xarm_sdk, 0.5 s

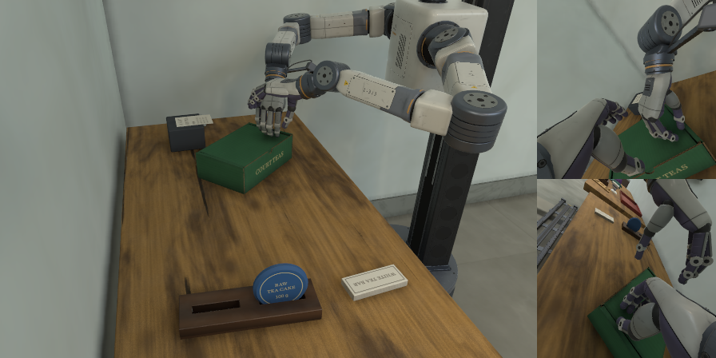R 511 132 92, 0 3 -100, 26 97 3, 14, tips 15 33 124, 21 61 126, 4 61 125, -12 62 122, -27 64 109. L 531 212 179, 34 -25 -91, -73 53 -42, 82, tips 15 2 124, 21 -95 126, 4 -95 125, -12 -96 122, -27 -95 107. Base. Camera 606 1280 607, -5 -86 -51, -100 6 0
right.set_servo_cartesian([510.6, 132.4, 92.4, 178.5, -0.1, 165.1])
right.set_gripper_position(123)
right.move_thumb(15.2, 32.6, 124.2)
right.move_index(21.0, 61.5, 125.6)
right.move_middle(3.7, 61.4, 125.3)
right.move_ring(-12.4, 61.6, 121.9)
right.move_little(-27.1, 63.8, 109.4)
left.set_servo_cartesian([531.3, 212.1, 178.9, -154.9, -0.1, -126.1])
left.set_gripper_position(727)
left.move_thumb(15.0, 2.0, 124.4)
left.move_index(21.2, -94.8, 125.8)
left.move_middle(4.2, -95.5, 125.4)
left.move_ring(-12.5, -96.0, 121.8)
left.move_little(-27.2, -95.1, 106.9)
base.move(0.0, 0.0, 0.0)

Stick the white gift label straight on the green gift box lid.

right.set_servo_cartesian([510.4, 94.9, 182.2, 176.1, 0.4, 154.2])
right.set_gripper_position(125)
right.move_thumb(15.0, 32.5, 124.1)
right.move_index(21.0, 61.6, 125.6)
right.move_middle(4.1, 61.2, 125.4)
left.set_servo_cartesian([562.4, 183.0, 226.2, -140.8, 3.9, -107.2])
left.set_gripper_position(349)
left.move_thumb(15.0, -20.2, 124.5)
left.move_index(21.1, -73.4, 125.8)
left.move_middle(4.2, -71.3, 125.5)
left.move_ring(-12.6, -72.7, 121.9)
left.move_little(-27.2, -71.2, 109.1)
